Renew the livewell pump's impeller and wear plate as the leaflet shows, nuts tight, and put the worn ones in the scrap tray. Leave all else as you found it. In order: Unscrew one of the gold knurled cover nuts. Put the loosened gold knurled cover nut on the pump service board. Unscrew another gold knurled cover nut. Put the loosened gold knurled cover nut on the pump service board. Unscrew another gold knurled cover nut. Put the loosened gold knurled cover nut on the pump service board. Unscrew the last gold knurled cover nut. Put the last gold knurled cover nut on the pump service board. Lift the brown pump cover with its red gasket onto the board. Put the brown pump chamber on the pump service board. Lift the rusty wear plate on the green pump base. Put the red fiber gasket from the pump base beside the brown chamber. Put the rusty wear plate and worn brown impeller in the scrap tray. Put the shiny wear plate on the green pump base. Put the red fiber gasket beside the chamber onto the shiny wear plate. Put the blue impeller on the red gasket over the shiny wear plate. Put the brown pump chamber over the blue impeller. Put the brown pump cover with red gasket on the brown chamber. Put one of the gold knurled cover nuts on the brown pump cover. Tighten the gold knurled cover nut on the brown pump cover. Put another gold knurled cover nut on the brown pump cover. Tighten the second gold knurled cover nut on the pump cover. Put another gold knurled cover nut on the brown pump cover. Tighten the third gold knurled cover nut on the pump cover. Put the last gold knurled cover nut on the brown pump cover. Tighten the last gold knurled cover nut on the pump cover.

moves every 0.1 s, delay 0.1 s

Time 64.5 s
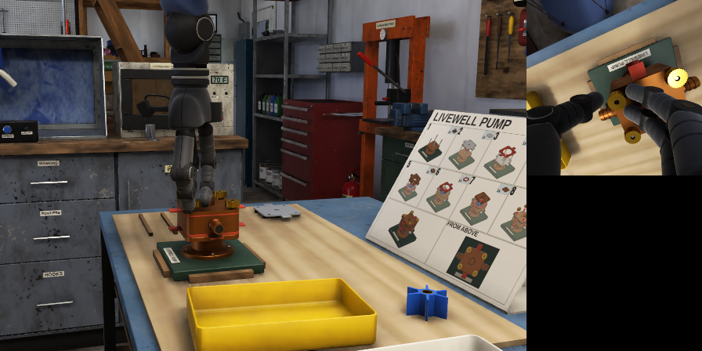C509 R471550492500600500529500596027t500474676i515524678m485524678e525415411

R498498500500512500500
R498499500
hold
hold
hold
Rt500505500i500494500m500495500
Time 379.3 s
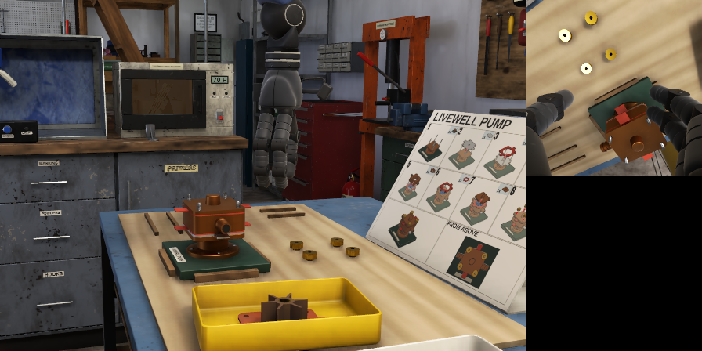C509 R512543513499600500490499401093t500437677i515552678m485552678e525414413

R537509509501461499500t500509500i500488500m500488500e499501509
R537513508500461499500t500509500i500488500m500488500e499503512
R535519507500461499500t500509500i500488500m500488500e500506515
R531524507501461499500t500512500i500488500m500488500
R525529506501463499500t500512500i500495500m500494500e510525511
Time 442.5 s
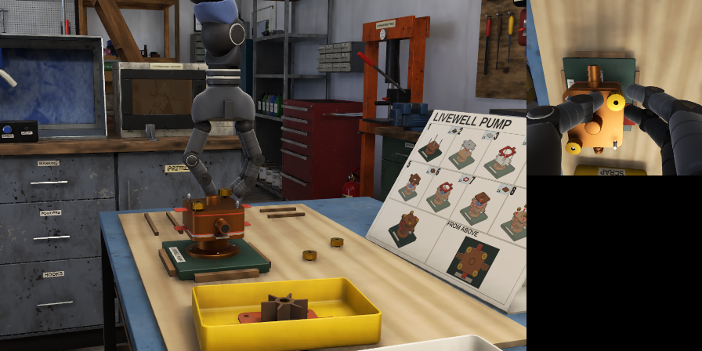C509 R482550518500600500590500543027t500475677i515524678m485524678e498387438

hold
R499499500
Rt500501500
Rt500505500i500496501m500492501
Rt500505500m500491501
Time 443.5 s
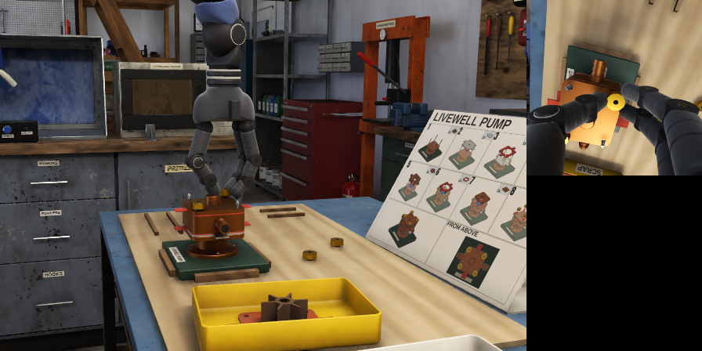C509 R482550518499600500587500550015t500480677i515518678m485518679e497387438

R498499501500533500500t500506498i500497499m500494498e524522490
R499499501500546500500
R500499501500550500500i500497499m500493498
R499499502500550500500t500507498i500497499
R499499501500549500500t500508497i500497499e512514496
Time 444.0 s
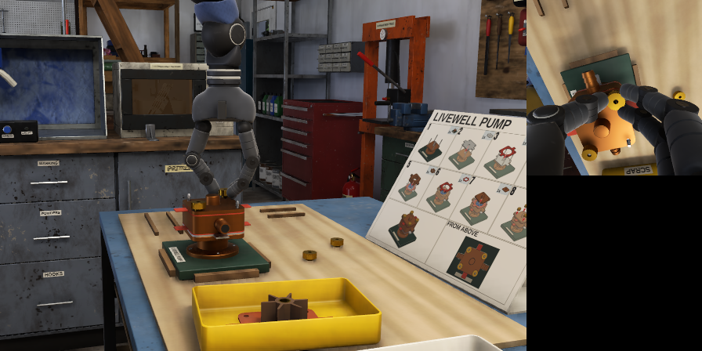C509 R482550518499600500598501482012t500481676i515516677m485515678e508397434

R499499501500549500500i500496499m500494498
R500499501500550499500
R500499500500549499500e511515496
R500499500500549500500
R500499500500550500500e511514496
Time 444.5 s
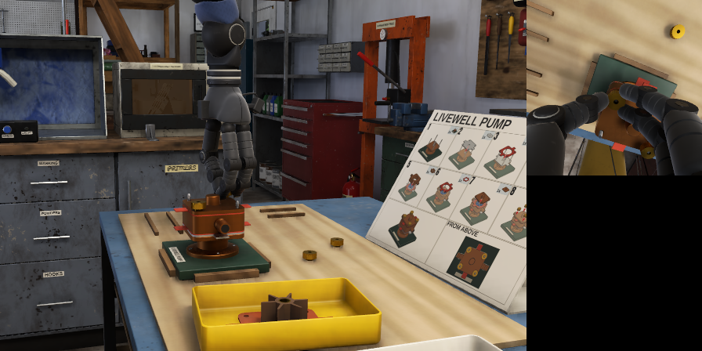C509 R482550519500600500544500410012t500481676i515516677m485515678e514404431

R500499500500550500500
R500499500500549500500e510514497
R500499499500549500500
R500499499500548500500e508513497
R499499499500547500500
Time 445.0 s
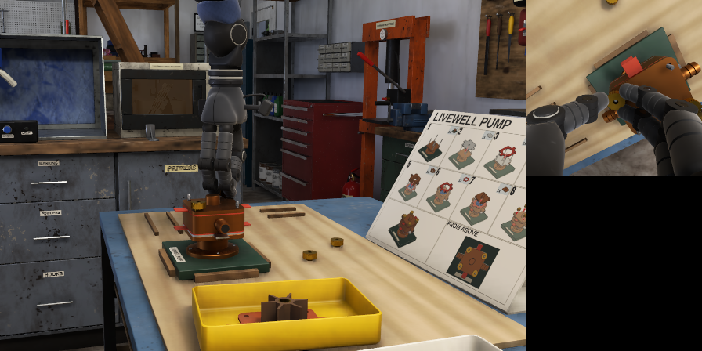C509 R483550519500600500454500411012t500481676i515515677m485515678e519411429

R499499499500548500500
R499499499500548500500e507513498
R499499499499547500500
R498499499499547500500
R498499499500546500500e507513497
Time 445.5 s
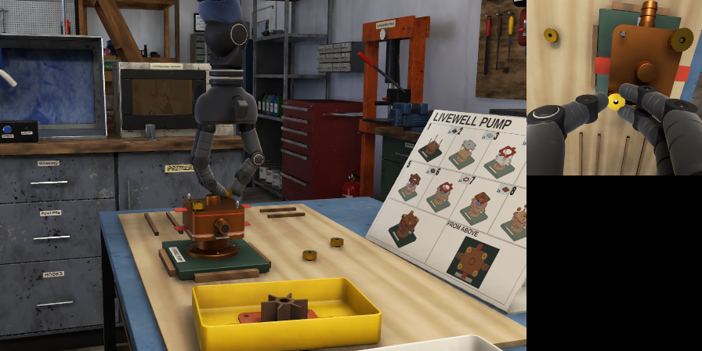C509 R483550518499600500402499481012t500481676i515515677m485516678e523418427

R498500498500545499500
R497499499500544499500e502504500
R497499499500545500500e501502500
R497499499500547500500
R497499499500547500500e506511498
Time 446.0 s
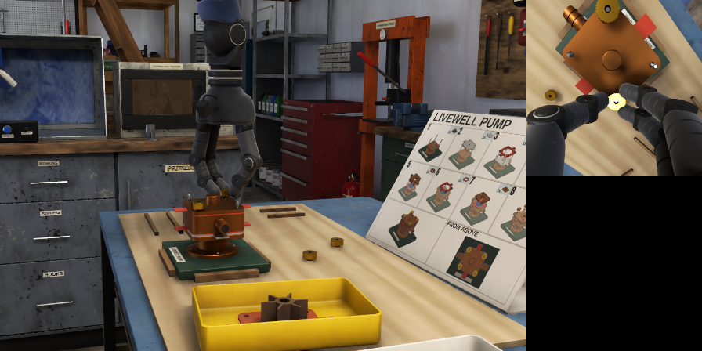C509 R483550518500600500422500563012t500482676i515516677m485516678e525421427

R497499500500547500500
R497499500500547500500e506512498
R497499500500547500500
R497499501500547500500e505512499
R497499501500547500500
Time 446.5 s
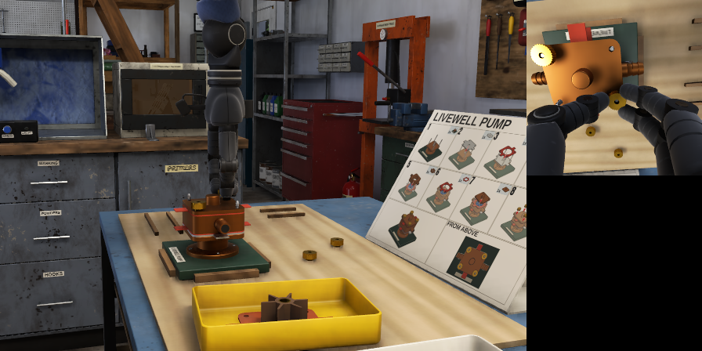C509 R482550518500600500500500600012t500482676i515516677m485516678e527427426

R497499501500546500500e505511499
R498499501500531500500
R498499500500512500500
hold
hold
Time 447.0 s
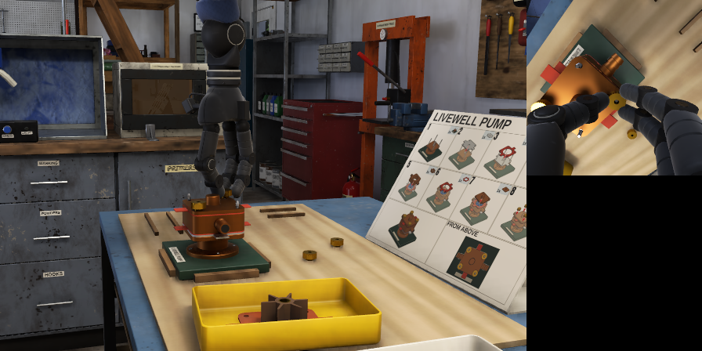C509 R482550518500600500552500585012t500482676i515516677m485516678e529429426

Rt500504499i500497499m500496499
R499499501500497500500t500501500i500499500m500499500
R499499500500480500500t500499500i500501500m500501500
R499499500500462500500t500498500i500503500m500503500e497493500
R499499500500454500500t500496500i500504500m500504500
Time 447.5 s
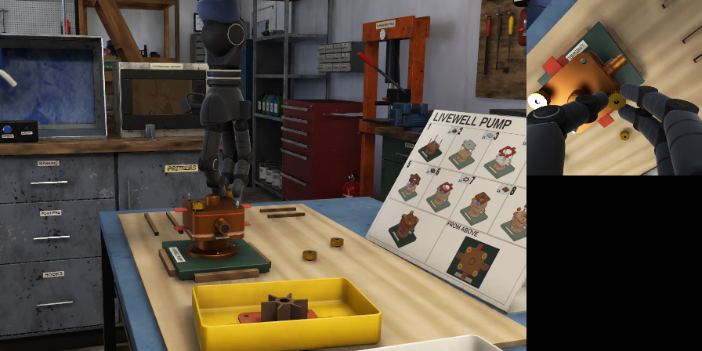C509 R482550518500600500525500597015t500480676i515518678m485517678e528428426

R499499501500453500500t500494500i500505500m500508500e495490501
R499499500499453500500t500494500i500505500m500507500
R499498500500453500500t500497500
R500499501500453500500m500501500e496491500
R501499500500453499500
